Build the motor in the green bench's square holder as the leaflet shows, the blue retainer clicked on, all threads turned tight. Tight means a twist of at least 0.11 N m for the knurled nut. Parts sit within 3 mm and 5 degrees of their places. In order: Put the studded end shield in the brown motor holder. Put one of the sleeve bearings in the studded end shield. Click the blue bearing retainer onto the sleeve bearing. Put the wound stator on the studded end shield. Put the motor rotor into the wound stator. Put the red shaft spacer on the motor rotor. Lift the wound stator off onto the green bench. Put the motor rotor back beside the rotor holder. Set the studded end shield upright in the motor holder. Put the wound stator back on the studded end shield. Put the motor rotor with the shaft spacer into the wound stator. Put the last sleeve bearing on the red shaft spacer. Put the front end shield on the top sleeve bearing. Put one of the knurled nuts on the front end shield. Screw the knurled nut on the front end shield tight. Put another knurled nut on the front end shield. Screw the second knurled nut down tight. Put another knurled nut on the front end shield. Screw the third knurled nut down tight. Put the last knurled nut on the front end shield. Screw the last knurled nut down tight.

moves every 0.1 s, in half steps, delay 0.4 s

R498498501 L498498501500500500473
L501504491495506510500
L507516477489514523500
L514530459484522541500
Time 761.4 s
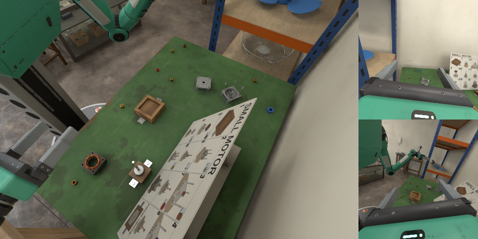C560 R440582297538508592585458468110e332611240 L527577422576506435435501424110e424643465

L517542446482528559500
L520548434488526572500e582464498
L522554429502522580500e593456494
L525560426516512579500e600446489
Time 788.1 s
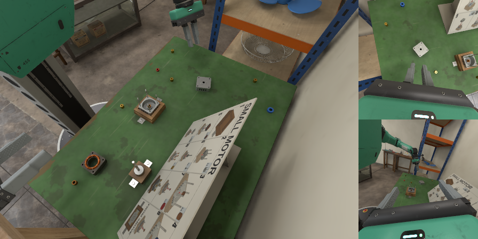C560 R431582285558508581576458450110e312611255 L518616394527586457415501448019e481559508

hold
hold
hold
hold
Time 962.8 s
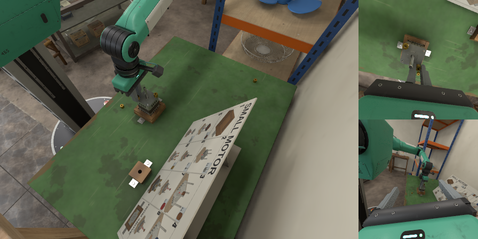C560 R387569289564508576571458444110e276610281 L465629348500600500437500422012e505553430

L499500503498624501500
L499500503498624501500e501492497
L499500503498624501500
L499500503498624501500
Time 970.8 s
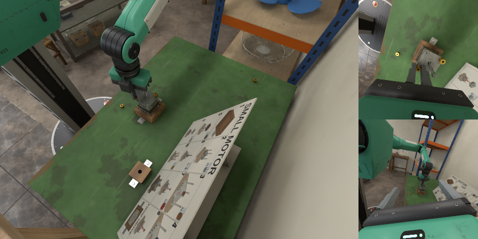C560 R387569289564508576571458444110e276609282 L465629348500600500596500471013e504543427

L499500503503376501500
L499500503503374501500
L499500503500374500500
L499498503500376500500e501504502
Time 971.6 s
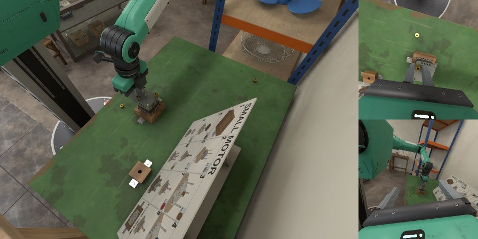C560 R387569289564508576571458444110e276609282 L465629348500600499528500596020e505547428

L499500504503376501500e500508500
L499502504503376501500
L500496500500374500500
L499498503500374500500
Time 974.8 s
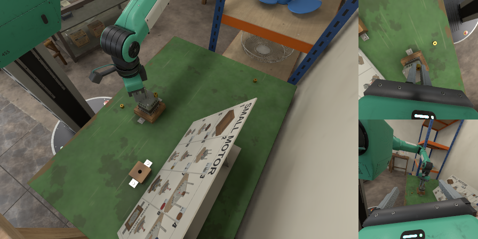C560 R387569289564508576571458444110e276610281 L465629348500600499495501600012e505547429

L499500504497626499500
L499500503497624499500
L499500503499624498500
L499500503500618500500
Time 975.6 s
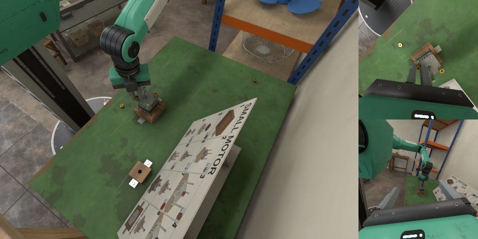C560 R387569289564508576571458444110e276609282 L465629348500600500600500494012e504544428

L499498503500492500510
L499498503500450500508e500498500
L499498503500404500500
L499498503500380500500
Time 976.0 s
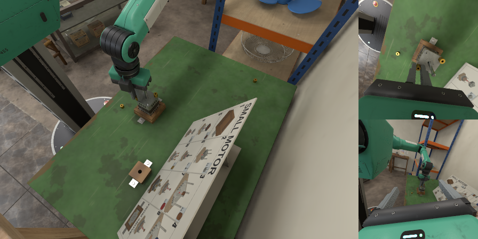C560 R387569289564508576571458444110e276609282 L465629348500600500596500472012e504544428

L501498502501376502500e501504502
L501500504503376501500
L499500503502376499500
L499500503500376500500
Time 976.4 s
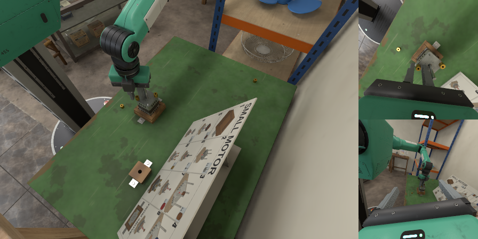C560 R387569289564508576571458444110e277610281 L465629348500600499599500517020e504545428

L499498503500374500500e499508504
Re502502493 L499498503500374500500
L499498503502376499500
L501496502500376500500
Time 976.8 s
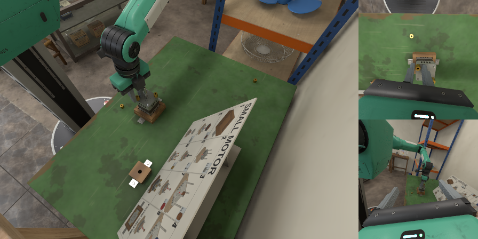C560 R387569289564508576571458444110e276610282 L465629348500600500539500592020e505546428

L499502504500374500500
L501498502500374500500
L499498503501376502500
L499500503500376500500e501512504
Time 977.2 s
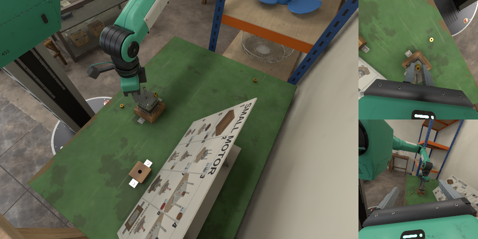C560 R387569289564508576571458444110e276610281 L465629348501600500462500593020e505547429

L499500503502376499500
L499498503502376499500e502504499
L501498502500374500500
L501498502500374500500
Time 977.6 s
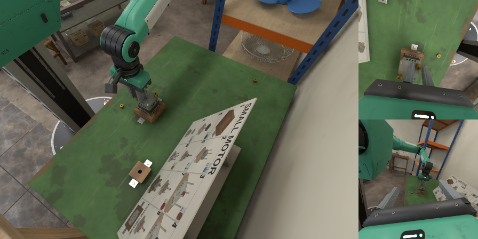C560 R387569289564508576571458444110e276610281 L465629348500600499404500528020e505550430

L499500503500374500500
L499500503502376499500e499512498
L499498503502376499500
L499498503500376500500e499512503
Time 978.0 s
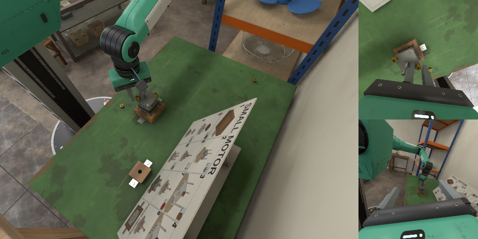C560 R387569289564508576571458444110e276610281 L465629348500600499418500442020e505552430

Re502502495 L499500504500392500480
L501498504500474500500e500500500
L499500503500566500500
L499500503500616500500
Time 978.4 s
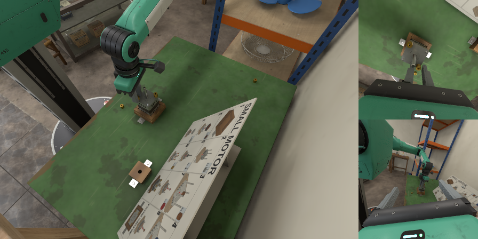C560 R387569289564508576571458444110e276609282 L465629348500600500494500400020e505555431

L499500503500626500500e500488494
Re502502495 L499500503498626501500
L499500504498624501500e501482496
L499500504498624501500
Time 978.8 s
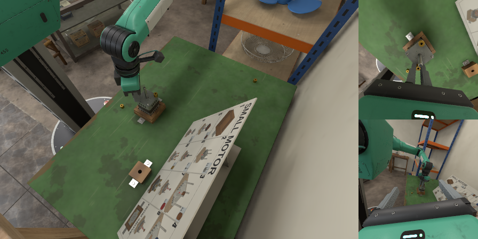C560 R387569289564508576571458444110e276609281 L465629348500600499494499400013e505555431

L499500504499626498500
L499500504497626499500
L499500504498624501500e501490496
L499500504500624500500
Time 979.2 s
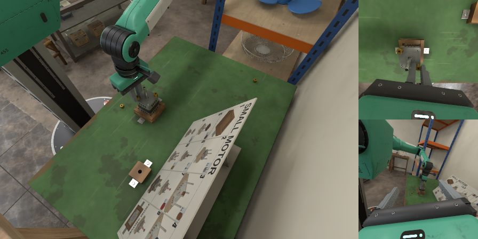C560 R387570289564508576571458444110e277610281 L465629348500600499418500442013e505551430

L499500504500626500500
L499500504500626500500e499490496
Re501504491 L499500504498624501500
L499500504498624501500
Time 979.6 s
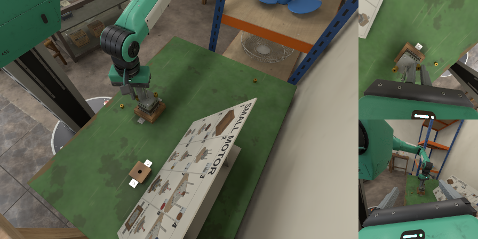C560 R387569289564508576571458444110e276609282 L465629348500600499408501539013e505549429

L499500503500624500500
L499500503499626498500
L499500503497626499500e499490496
L499500503498624501500
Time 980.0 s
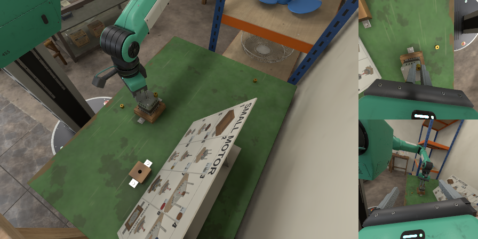C560 R387569289564508576571458444110e276610281 L465629348500600499462501593013e505547429

L499500503500624500500
L499500503500626500500e501492497
L499500503498626501500
L499500503498624501500
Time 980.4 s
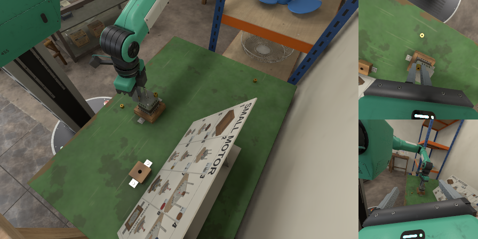C560 R387570289564508576571458444110e277610281 L465629348500600499549501587013e504545428

L499498503498616501500e499490498
L499498503498576501500
hold
hold
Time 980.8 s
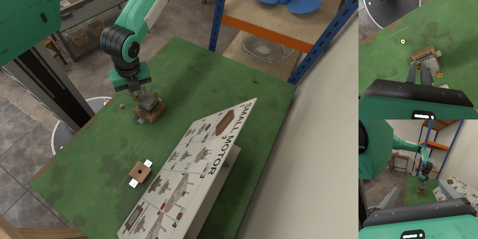C560 R387569289564508576571458444110e276610281 L465629348500600500599500516013e504544428

L499498503500500500500
hold
L499498503500492500510
L499498503500454500507
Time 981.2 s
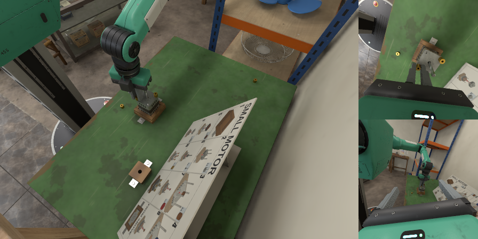C560 R387569289564508576571458444110e276610281 L465629348500600499596500472013e504543428

L499500503500412500500
L499500503502388499500
L501498502502384499500e499504498
L501498502500384500500
L499498503500384500500
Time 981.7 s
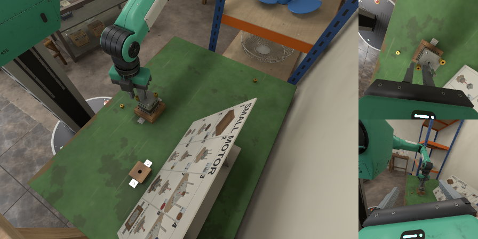C560 R387569289564508576571458444110e276610281 L465629348500600499600500493020e504544428

L499498503500384500500
L499500503500384500500
L499498503500384500500e499506498
L499498503501384502500
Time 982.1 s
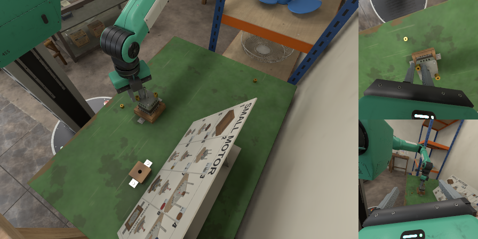C560 R387569289564508576571458444110e277610280 L465629348500600499573500569020e504545428

L501498502501384502500
L501500502500384500500e501510502
L501500502502384499500
L499498503502384499500
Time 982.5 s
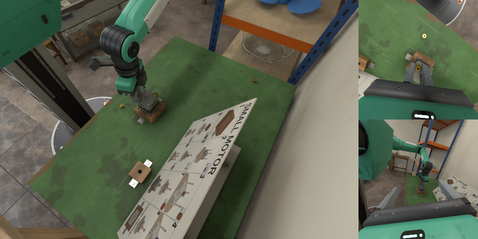C560 R387569289564508576571458444110e277610281 L465629348501600500498500600020e505547429

L499500503500384500500e501506504
L499498503500384500500
L499498504500384500500
L499498504500384500500
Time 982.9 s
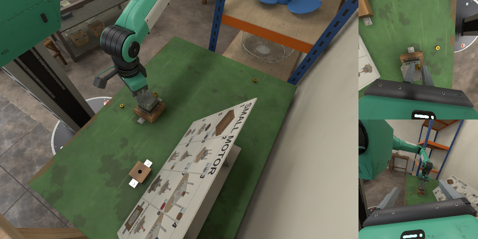C560 R387569289564508576571458444110e276610281 L465629348500600500418500557020e505549429

L499500503502384499500e502506499
L499500503502384499500
L500498500502384499500
L501496502500384500500
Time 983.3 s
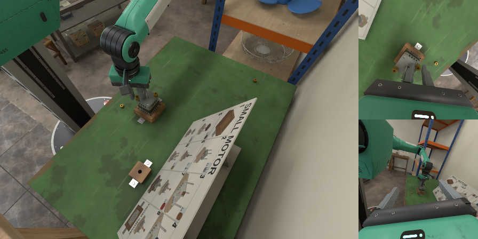C560 R387569289564508576571458444110e276609281 L465629348500600499401500488020e505551430

L499500504500384500500
L499500504500384500500e499510503
Re502498499 L499498503500384500500
L501498502500386500500e500506500
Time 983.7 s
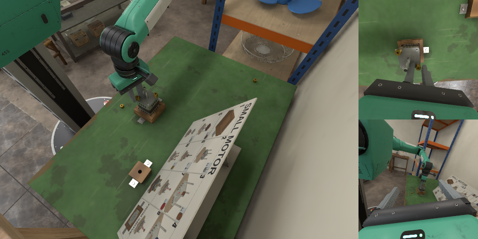C560 R387569289564508576571458444110e276610281 L465629348500600500451500413020e505553430

Re502506493 L499502503503384501500
L500496500502392499500
L497498503500430500500
hold
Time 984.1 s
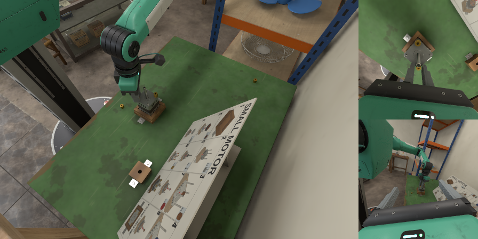C560 R387570289564508576571458444110e277611281 L465629348500600499522499402020e505556431

L501498502
L501498502500500500500
hold
L499498503
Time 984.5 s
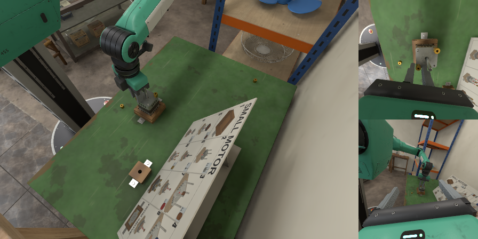C560 R387569289564508576571458444110e276610281 L465629348500600499575499433020e505556431

hold
hold
L501500502
L501502502
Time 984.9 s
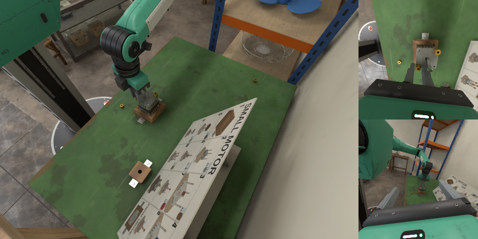C560 R387569289564508576571458444110e276610281 L465629348500600499575499434020e505556431

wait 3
L499498503500550500480
L498498501500600500500
L498498501498624501500
L499498503498624501500
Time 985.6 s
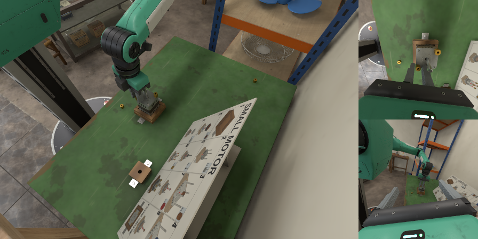C560 R387569289564508576571458444110e276610281 L465629348500600500575499434020e505556431

L499498503498624501500e501484497
Re501500497 L499498503498626501500
L499498503498626501500
L499498503497624499500
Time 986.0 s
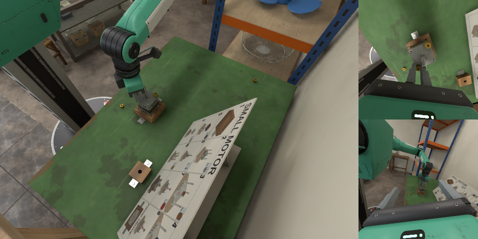C560 R387569289564508576571458444110e276610281 L465629348500600500517500401012e505555431

L497498503497624499500
L499498503498626501500
L499498504498626501500e499490498
L499498504498624501500
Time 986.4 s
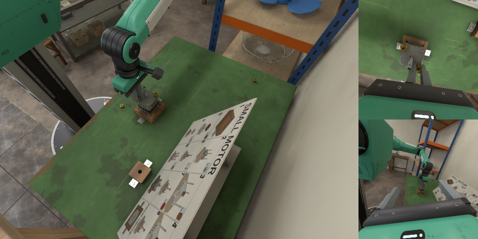C560 R387569289564508576571458444110e276610281 L465629348500600500433500426012e505552430

L499498504498624501500
Re501500496 L499498504500624500500e500486494
L499498504500624500500
L499498503500620500500
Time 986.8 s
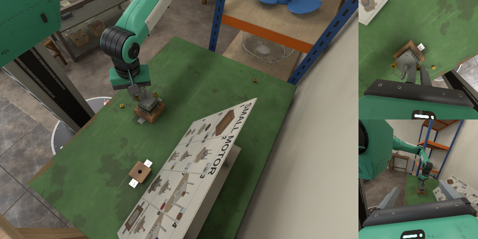C560 R387569289564508576571458444110e276610281 L465629348500600499400500506012e505550429

L499498503498598501500
L499498503498574501500e499492498
L501498504498560501500
L501498502500558500500
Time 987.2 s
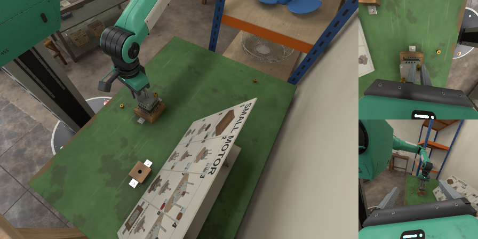C560 R387569289564508576571458444110e276610281 L465629348500600500450500587012e505548428

L501498502499558498500
L499498503497558499500
L498498501498556501500
L498498501500554500500e501490496
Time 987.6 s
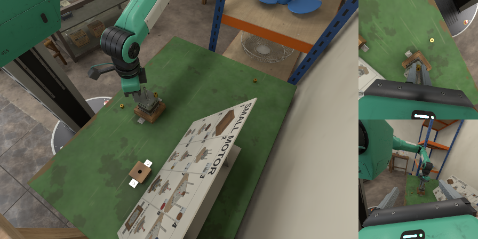C560 R387569289564508576571458444110e276610281 L465629348500600500497500600012e505547428

Re501500497 L498498501500542500500
L499498503500492500500
hold
hold
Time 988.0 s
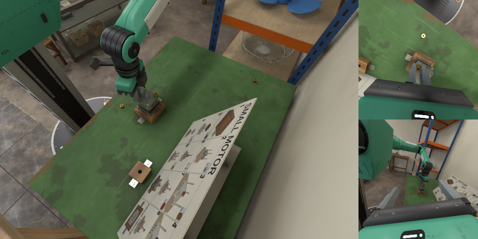C560 R387569289564508576571458444110e276609281 L465629348500600500531500595012e505546428

hold
hold
L499498503500532500500
L499498503498560501500
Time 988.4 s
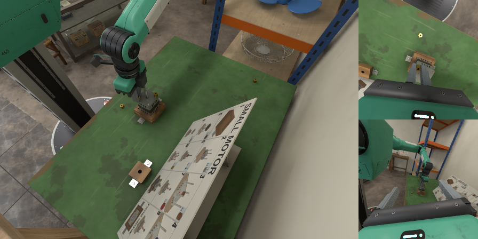C560 R387569289564508576571458444110e276610281 L465629348500600500533500594012e505547428

L499498503498548501500
L499498503500520500500
hold
hold
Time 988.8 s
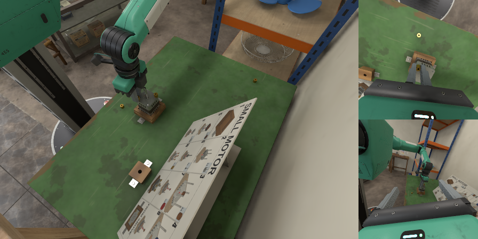C560 R387569289564508576571458444110e276610281 L465629348500600500551500586012e505547428

L500498500498502501510
L500498500500502500508
L499498503500500500500
hold
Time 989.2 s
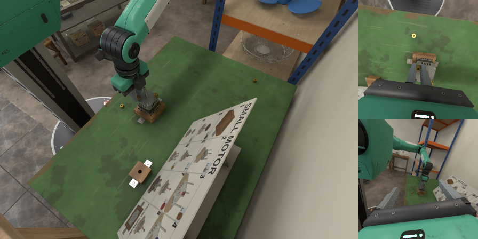C560 R387569289564508576571458444110e276610281 L465629348500600500559500581013e505547428

hold
hold
L501474502
L501446502
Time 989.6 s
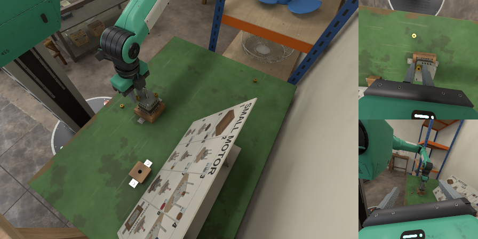C560 R387569289564508576571458444110e276610281 L465629348500600500559500581020e505547428

L499424503e497454510
L499420504500496500500e495448510
L510428503499478498500e496458514
L524444502499454498500e497472516
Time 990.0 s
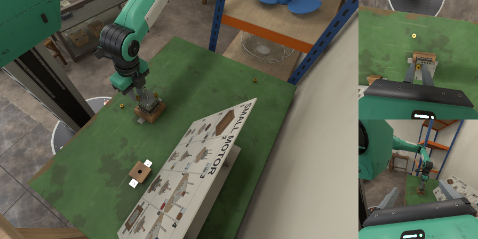C560 R387569289564508576571458444110e276610281 L465624348500600500559500581020e505544429

L543470502499426498500e498482518
L559494505502408499514
L582510506502400499500
L601516506501400502500
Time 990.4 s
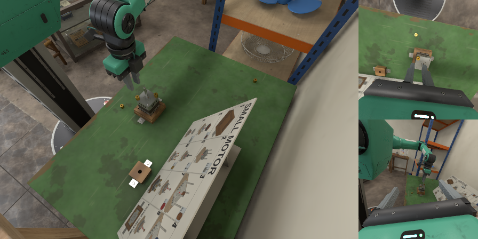C560 R387569289564508576571458444110e276610281 L467610348501600499545500589020e504535432

L610522507501402502500
L613526508503404501500e503514514
L613526510502404499500e502512512
L613526515502404499500e501512510
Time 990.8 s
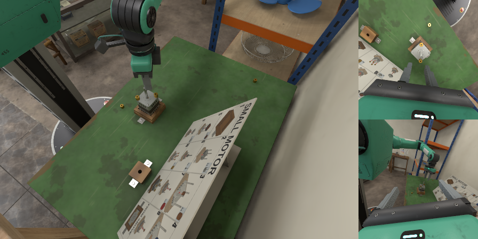C560 R387569289564508576571458444110e276610281 L484610348501600500478500597034e504536437

L611528521500404500500
L610526524500404500500
L610526530502402499500
L607526535502402499500
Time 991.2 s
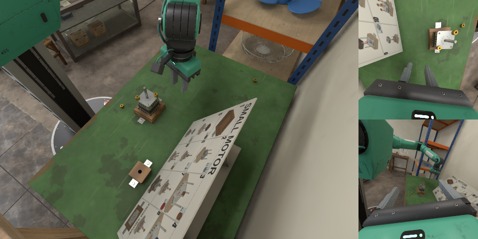C560 R387569289564508576571458444110e276610281 L507616350499600501420498560034e505539440

L605526542501404497500
L603526547501404497500e501512497
L599526555501404497500e502516499
L598524559501404497500e502522499
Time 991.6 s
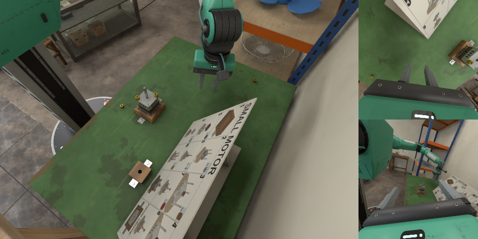C560 R387569289564508576571458444110e276610281 L531621355497600500400497494034e505543442

L595526567503404497500e500524500
L591528570503408497500e500522494
L590528571501424496500
L587530570501446496500
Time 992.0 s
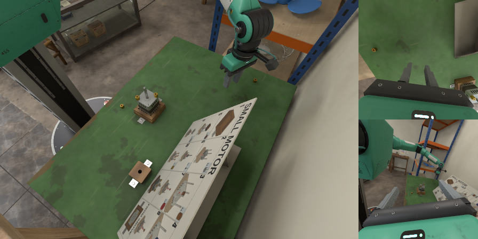C560 R387569289564508576571458444110e276609281 L552627365498600499428498431034e505547442

L576538563501472496500
L564542550
L540542531
L518536515
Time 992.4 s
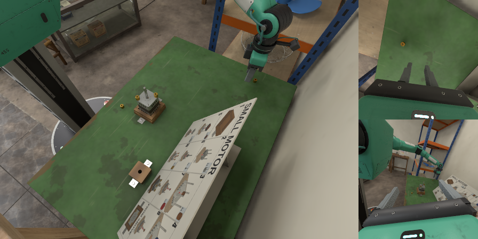C560 R387569289564508576571458444110e276610281 L571633380500600499475499403034e505552441

L503522503
hold
L498498501
hold
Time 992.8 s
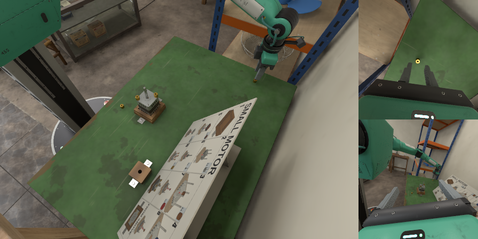C560 R387569289564508576571458444110e276610281 L581642387501600500479500402034e505560435

hold
hold
hold
L497496499
hold
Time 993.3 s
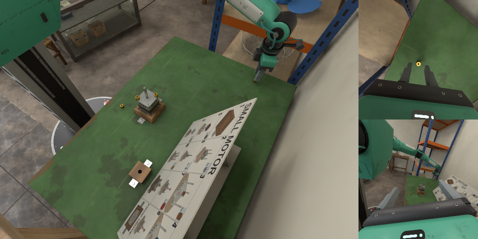C560 R387569289564508576571458444110e276610281 L581643387502600500478500402034e505561435

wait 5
Re504508488 L497516503
L495534504500498500500
L497540503
L498526501
